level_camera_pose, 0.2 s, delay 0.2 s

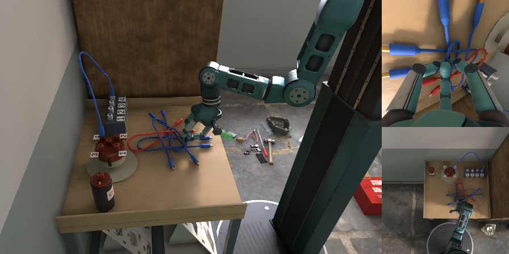R 16 678 809, -55 83 -10, -83 -54 14, 6, tips 0 -9 152, 10 6 154, 12 -7 130. Base. Camera 705, 3 62 79, 100 -5 0
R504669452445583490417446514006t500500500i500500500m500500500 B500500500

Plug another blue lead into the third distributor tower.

R502662451440579486422445530000t500502499i495498498
